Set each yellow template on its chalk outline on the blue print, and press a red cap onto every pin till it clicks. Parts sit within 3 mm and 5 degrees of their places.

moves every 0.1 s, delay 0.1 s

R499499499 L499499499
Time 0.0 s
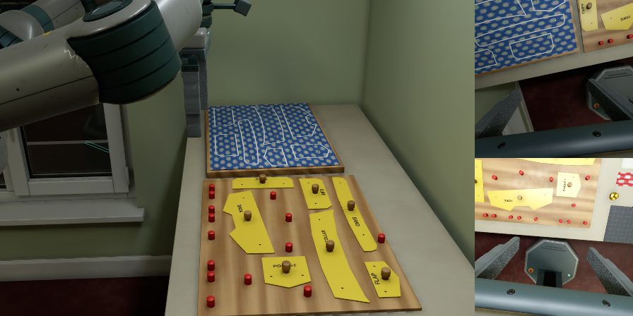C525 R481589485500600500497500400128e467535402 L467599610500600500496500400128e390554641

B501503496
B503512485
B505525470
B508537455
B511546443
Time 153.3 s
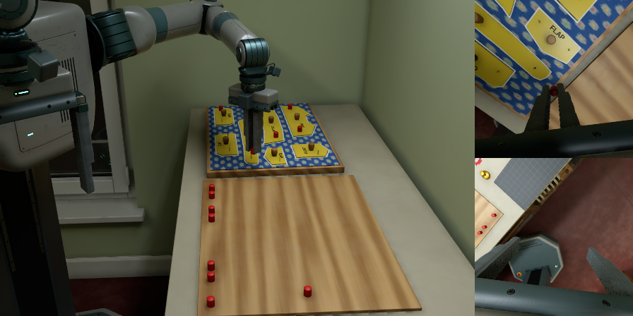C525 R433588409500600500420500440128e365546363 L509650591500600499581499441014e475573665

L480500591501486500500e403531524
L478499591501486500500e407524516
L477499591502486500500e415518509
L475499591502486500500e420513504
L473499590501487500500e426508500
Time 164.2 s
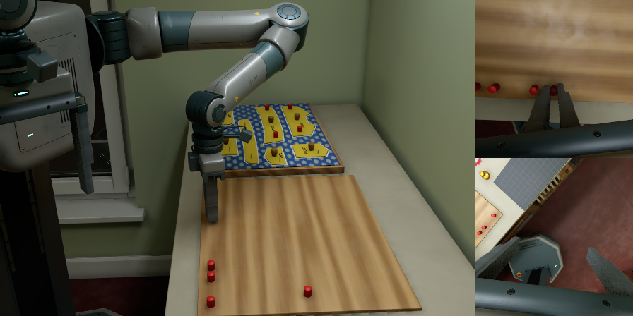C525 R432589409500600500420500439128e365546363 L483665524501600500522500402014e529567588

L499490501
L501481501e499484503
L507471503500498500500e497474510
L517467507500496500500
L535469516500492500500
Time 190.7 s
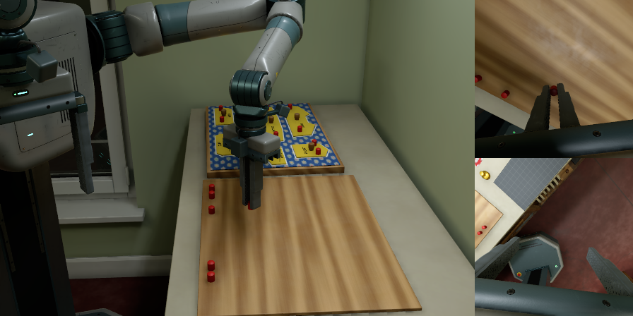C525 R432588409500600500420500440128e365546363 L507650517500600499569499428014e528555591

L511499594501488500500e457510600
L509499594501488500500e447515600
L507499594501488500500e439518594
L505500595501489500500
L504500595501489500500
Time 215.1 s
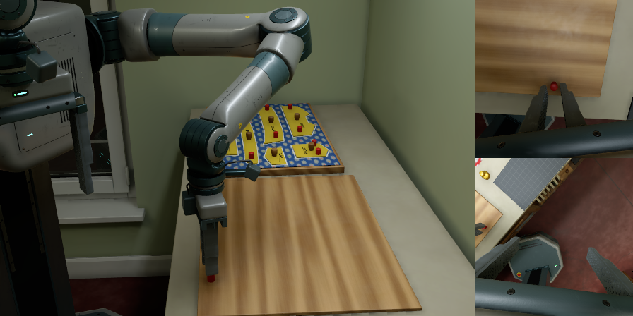C525 R432589408500600500420500440128e365546363 L485660469500600500523500403024e525561537

L500512501
L500508501
L500504501
L500502501500500500476
hold
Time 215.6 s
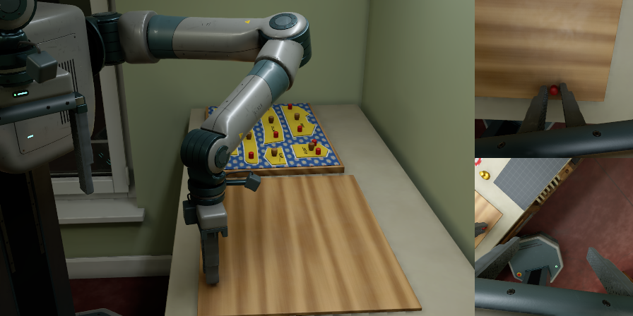C525 R432589408500600500420500440128e365546363 L485664469500600500522500403024e524564536

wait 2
L499498501
L499491501
L500482502
L502472508499499500500
L504467518499497500500
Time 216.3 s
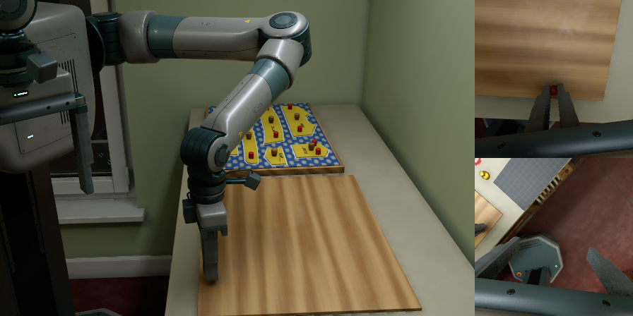C525 R432589408500600500420500440128e365546363 L485663469500600500522500403014e524563536

L509468536500493500500
L514474555500490500500e510479555
L518482571501486500500e511483571
L521489581500484500500e508489582
L522494587501482500500e504496590
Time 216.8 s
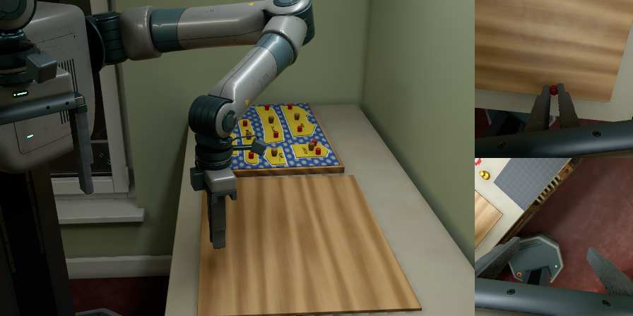C525 R432589408500600500420500439128e365546363 L489652482500600499531499405014e528555553

L522497589501482500500e498498596
L522499589501482500500
L522499589501482500500
L522499589501482500500
L522499589501482500500e466509604
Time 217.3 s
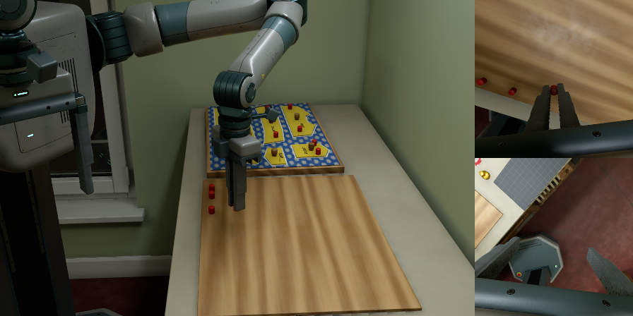C525 R432589409500600500420500440128e365546363 L499650516500600499553499415014e528554591

L522500589501482500500e457511603
L522500589501482500500e448514600
L522500589501482500500e440518594
L522500589501481500500e433522589
L522499588501481500500
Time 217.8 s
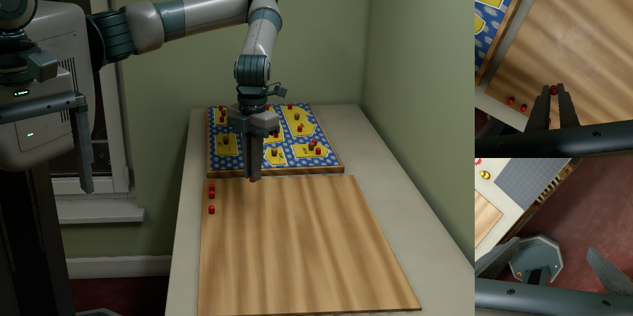C525 R432589409500600500420500439128e365546363 L509650550500600499572500431014e511559632

L522499589501481499500
L522500589501482499500
L522500589501482499500e427532549
L522500587501482500500e435530538
L521502582501483500500
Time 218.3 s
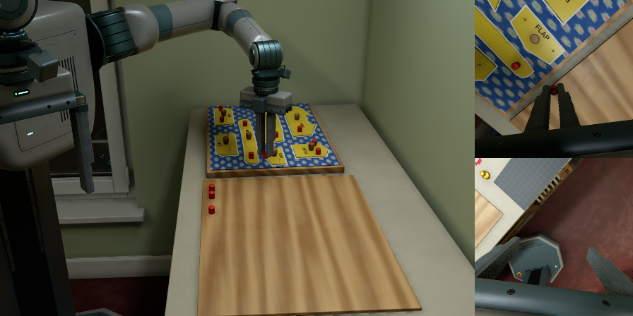C525 R433589409500600500420500440128e365546363 L518650584500600499587499451014e482570661

L519504573501485500500
L516506561501488500500
L511508544501491499500
L508510529
L504508515
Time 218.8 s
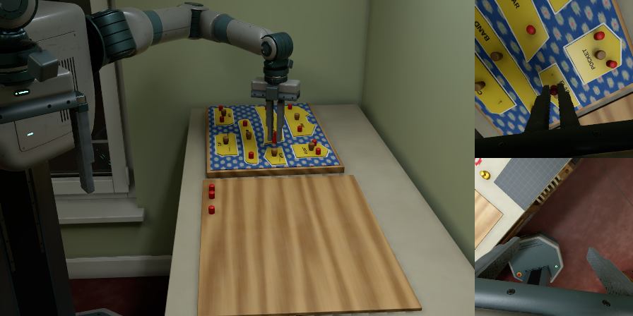C525 R433588409500600500420500440128e365546363 L526653611500600499595500469014e464578670

L502505507501499500500
hold
hold
hold
hold
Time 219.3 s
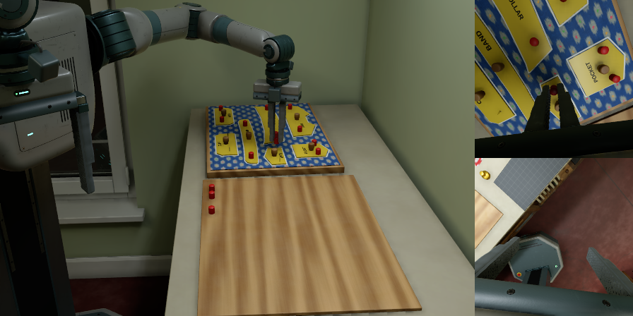C525 R433588409500600500420500439128e365546363 L527655615500600500596500471014e463578671

hold
hold
L498498498
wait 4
L499502500
L499505499e502502499
L499508500e502503499
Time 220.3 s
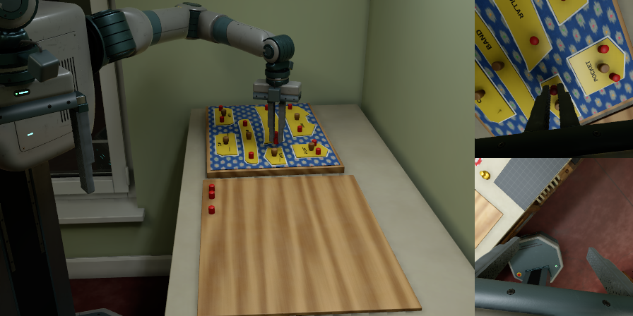C525 R433588409500600500420500439128e365546363 L527655615500600500596500471014e463578671

L499510500
L499510500
L499509500
hold
L499502500500500499510
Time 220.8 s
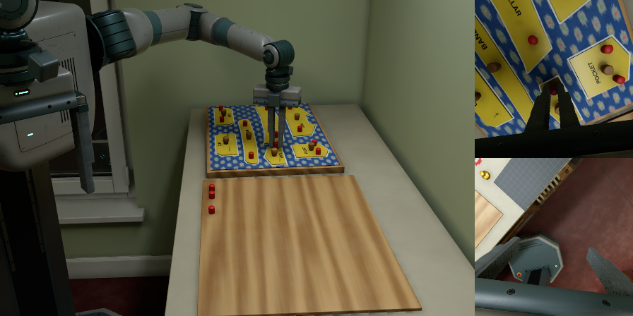C525 R433588409500600500420500440128e365546363 L527659615500600500596500471014e464579670

L499500500500500499508
hold
hold
L499498500
L499493500
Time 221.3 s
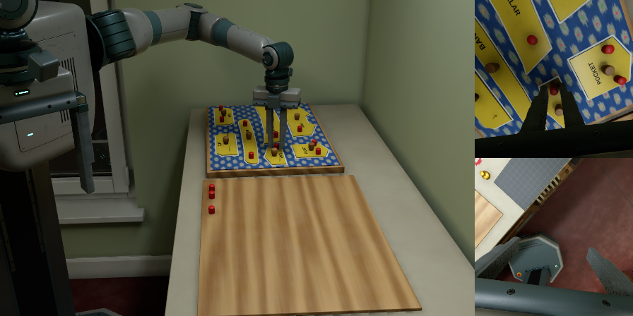C525 R433588409500600500420500440128e365546363 L527660615501600500596499471022e464579670

L499488500
L499488500
L499491500
hold
L499497500
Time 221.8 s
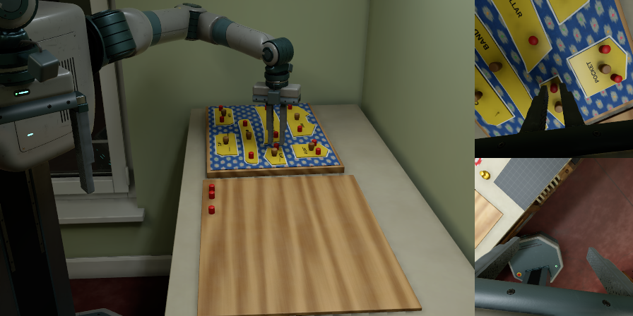C525 R433588409500600500420500439128e365546363 L527657615501600500596499471022e463579671

hold
L499498500500500500478
hold
hold
hold
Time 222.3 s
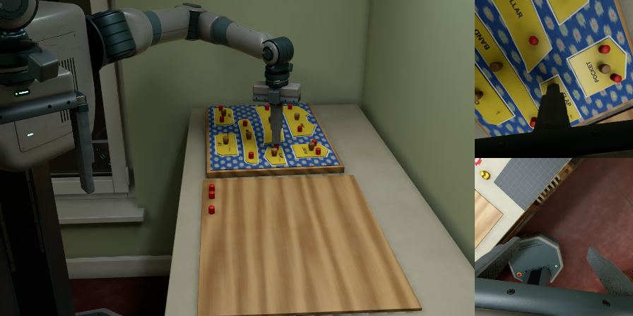C525 R433588409500600500420500439128e365546363 L527656615501600500596499471000e463579671

L499501500
L499505500
L499509500
L499512500
L499514500
L499517500
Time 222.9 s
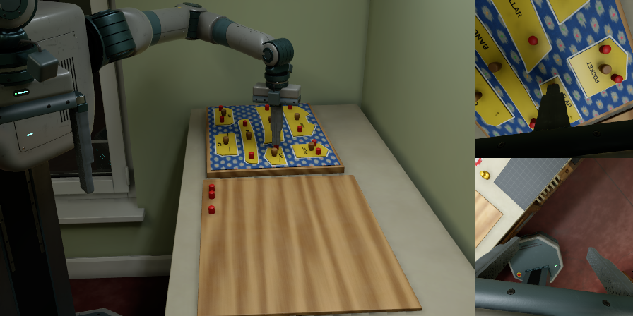C525 R432588409500600500420500439128e366546363 L527657615501600500596499471000e463578671

hold
L499517500
hold
hold
hold
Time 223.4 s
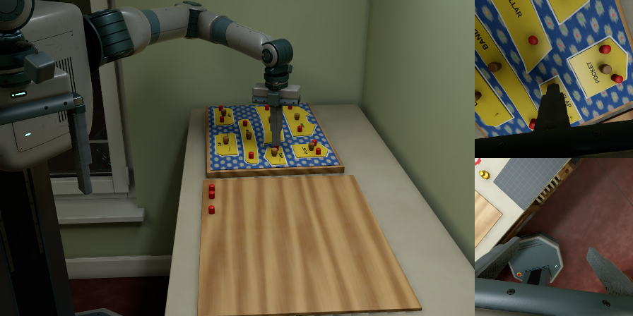C525 R432589408500600500420500439128e366546363 L527658615501600501596499471000e464578670

L498510501
L498502500
L499490500e496505501
L499478500
L499467499
L497463500
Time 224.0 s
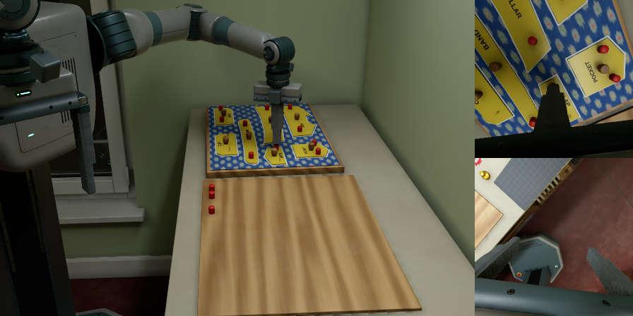C525 R433589409500600500420500440128e366546363 L528655615500600500596500471000e464579670

L497469500
L499477500
hold
L500493500
hold
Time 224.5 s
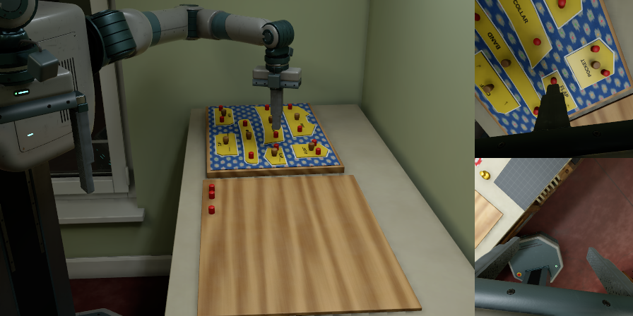C525 R433588409500600500420500440128e365546363 L527645615501600500596499471000e462579671

hold
hold
hold
B496501503
B483502511
B468503521
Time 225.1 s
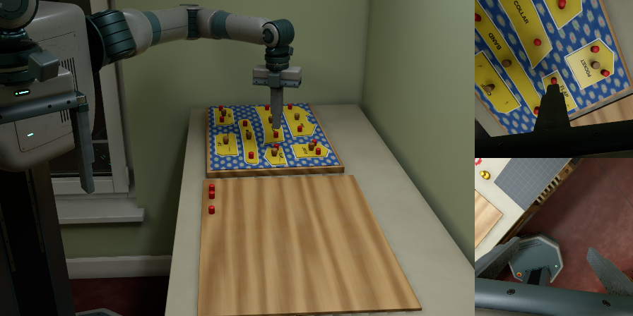C525 R433589409500600500421500439128e366546364 L527645615500600500596500471000e462579671

B460504526
B464504523
B478503514
hold
hold
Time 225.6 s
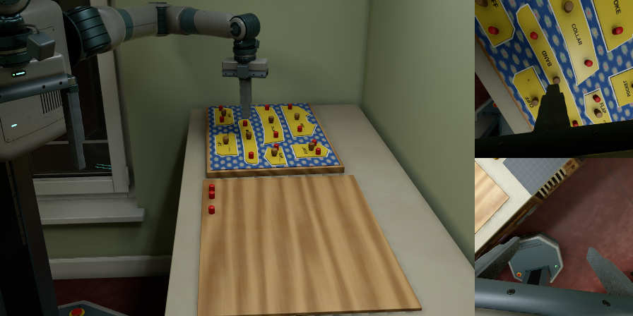C525 R426587425501600499425500434128e364546373 L505644637501600499598498478000e437579687

L503500496
hold
hold
hold
hold
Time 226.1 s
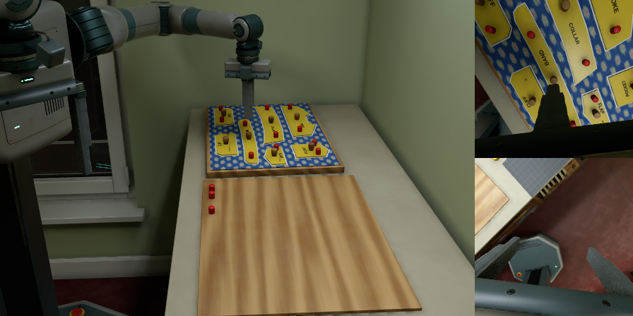C525 R428588423500600500425500434128e365546372 L507644635500600500598500478000e438579686

hold
hold
hold
hold
L501499493500502500500
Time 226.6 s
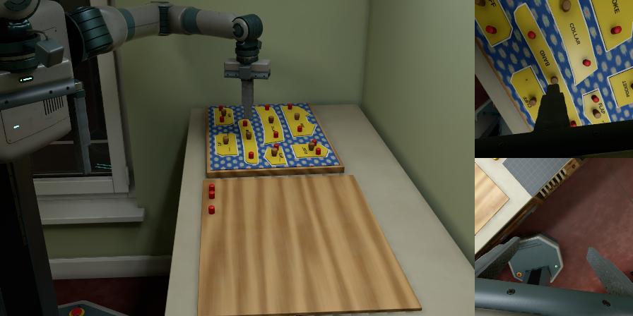C525 R428589423500600500425500434128e365546372 L507645635500600500598500478000e438579687

L505500483500503500500
L510502468500507500500
L513503456500509500500
L514504444500512500500
L512504437500513500524
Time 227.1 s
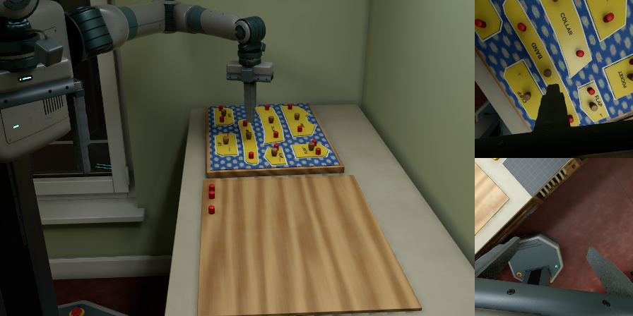C525 R428588423500600500425500434128e365546372 L509645628500600500596500473000e445575684

L508505432500513500500
L503505429499513500500
L497505429499513500500
L491505429499513500500e554480461
L483506431499513500500e552481458
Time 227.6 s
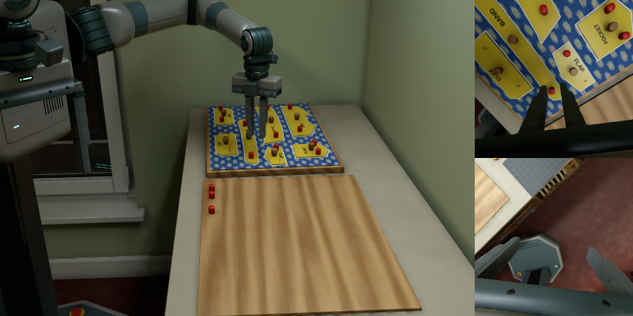C525 R428589423500600500425500434128e365546372 L512647602500600500590500456024e467567673

L477506433499513500500e549482456
L469507437499514500500
L462507441499514500500
L454508447500514500500
L449510453499513500500
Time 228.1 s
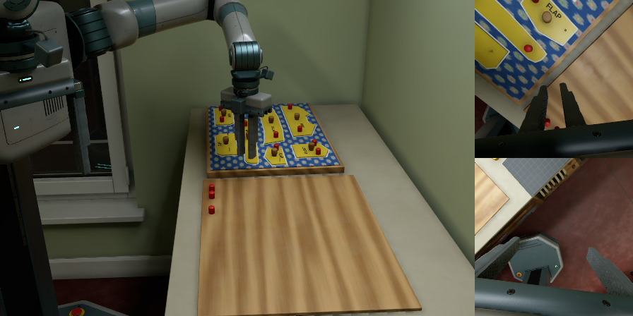C525 R428589423500600500425500434128e365546373 L503650576500600500581500441024e486561656

L449511463499512500500
L453513473499511500500
L464513482499508500500e518505475
L475514490499506501500e512506481
L486510495
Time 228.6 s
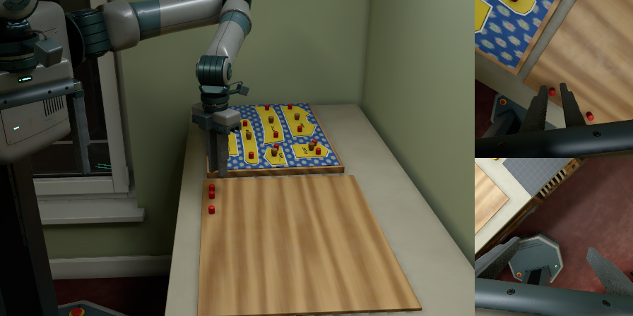C525 R428589423500600500425500434128e365546373 L485655562501600500570500429024e497561642

hold
hold
L498500500500500500500
L499499500
hold
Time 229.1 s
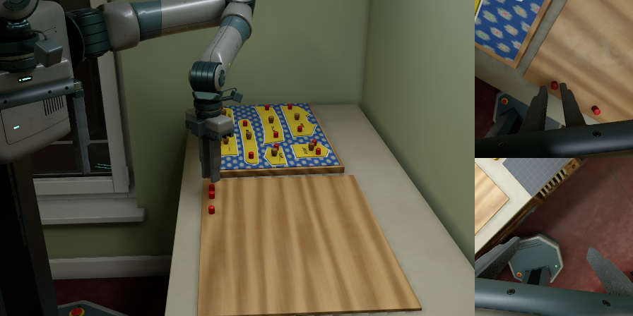C525 R428589423500600500425500434128e365546372 L481658561500600500568500427024e498562640

L500500500
L500506500
L501512500
L500516500
L500517500
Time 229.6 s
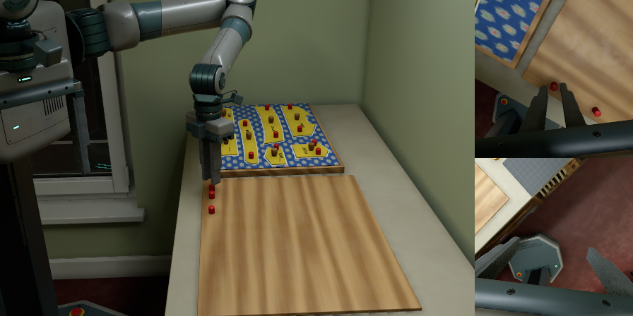C525 R428589423500600500425500434128e365546372 L482660561500600500568500427024e499563639

L500513500
L499509501
hold
L499502501
hold
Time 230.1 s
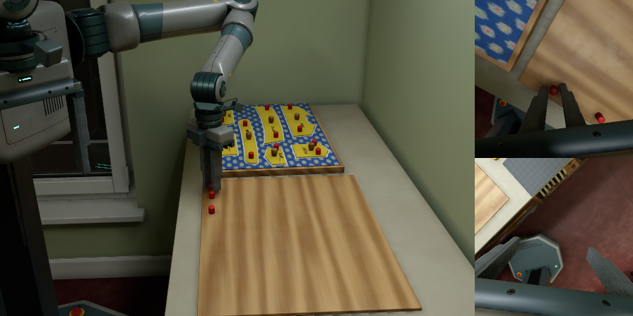C525 R428589423500600500425500434128e365546372 L482664561500600500568500427024e499566638

hold
L499500500500500500476
hold
hold
hold
L499498500
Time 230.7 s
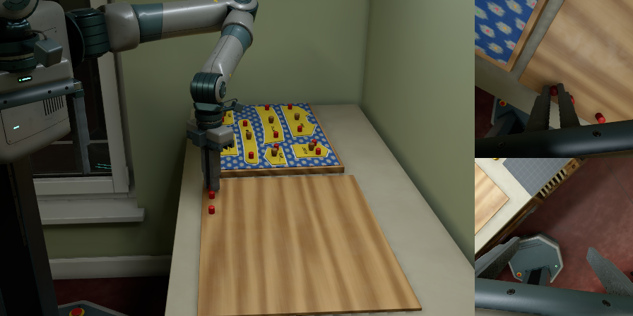C525 R428589423500600500425500434128e365546372 L482665561500600500568500427014e499566638

L499490500
L501481500500499500500
L507472501500497500500e496482504
L517467502500494500500
L534469506500490500500
L549474512500487500500
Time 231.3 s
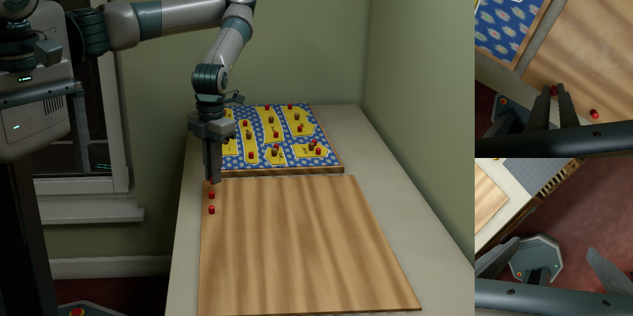C525 R428588423500600500425500434128e365546372 L484658561500600500570500429015e498562640

L560482520500484500500
L564489529500483499500
L563494538500483499500
L560497546501483499500e480502526
L554499553501483499500e479503525
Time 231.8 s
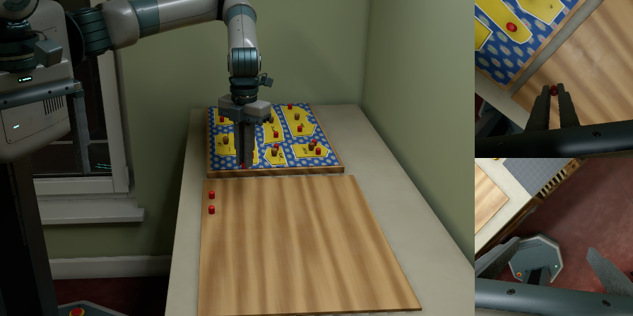C525 R428589423500600500425500434128e365546372 L505651568499600500583500444015e492560649

L548501557501483499500
L539504556501483499500
L531506551500484499500
L521509539500488499500
L513511526500492499500
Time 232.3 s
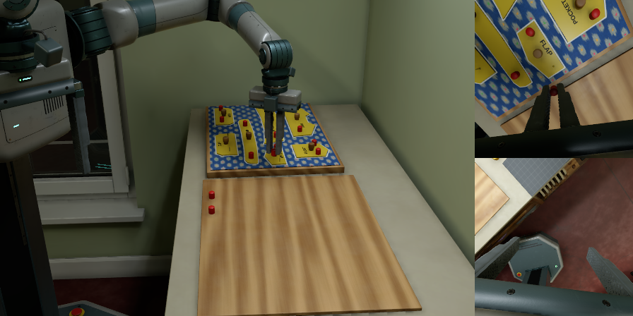C525 R428589423500600500425500434128e364546372 L524652588500600500593500464015e483562659

L506509514
hold
hold
hold
hold
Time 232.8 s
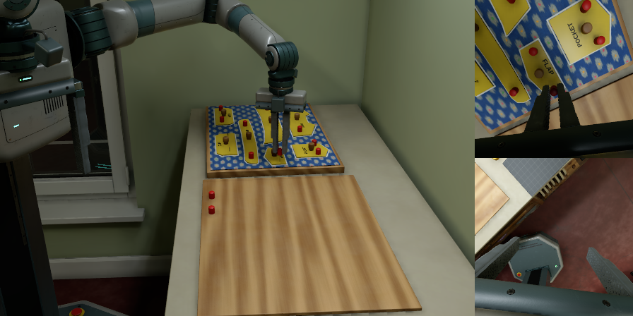C525 R428589423500600500425500434128e365546372 L528655595500600500596500471015e481564662

L499502500
L499505500
L499509500
L499511500
L499511500
L499509500
